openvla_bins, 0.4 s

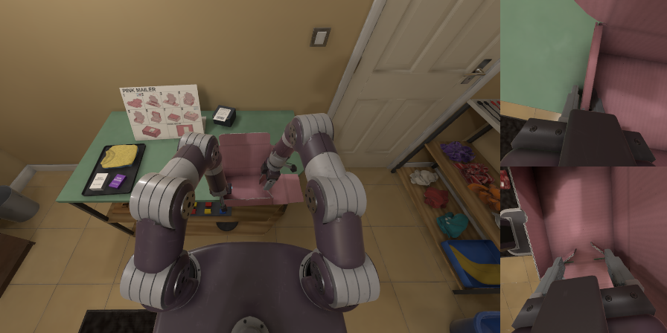R 73 65 908, -23 56 79, -10 -83 56, 77. L -140 116 949, -8 16 98, 100 0 8, 21. Base. Head 0 54. Camera 1606, 0 -57 -82

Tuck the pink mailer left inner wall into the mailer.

128 128 128 128 128 128 211 126 128 128 126 121 133 50 128 128 128 128 128
